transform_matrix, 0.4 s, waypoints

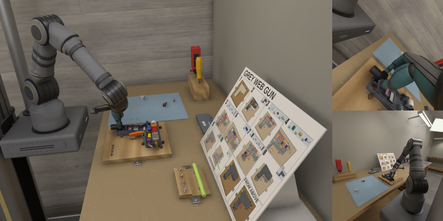R 346 -117 52, 0 14 -99, 0 99 14, 11, tips 13 22 105, 13 54 106, 6 38 53. Base. Camera 450 -1081 535, 7 90 -42, 99 -10 -6
matrix: -1.000 0.000 0.001 0.346 0.000 0.990 0.140 -0.117 -0.001 0.140 -0.990 0.052; gripper: 0.011; thumb: 0.013 0.022 0.105; index: 0.013 0.054 0.106; middle: 0.006 0.038 0.053
base: 0.000 0.000 0.000

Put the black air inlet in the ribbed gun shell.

matrix: -1.000 0.000 -0.001 0.346 0.000 0.992 0.127 -0.120 0.001 0.127 -0.992 0.051; gripper: 0.000; thumb: 0.013 0.030 0.103; index: 0.014 0.045 0.103; middle: 0.006 0.037 0.053
